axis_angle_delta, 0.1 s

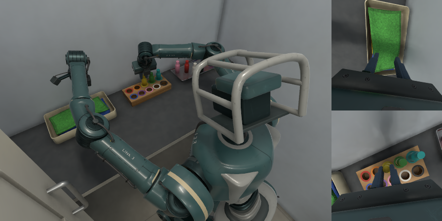R 609 -142 96, 34 -15 -93, -40 -92 0, 18. L 647 189 154, 23 14 -96, 91 -39 16, 44. Base. Camera -73 391 781, 47 -47 -75, -72 -69 -2

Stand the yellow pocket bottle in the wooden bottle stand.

right position: 0.0 -0.1 -0.5; gripper: 1.3
base: 0.0 0.0 0.0
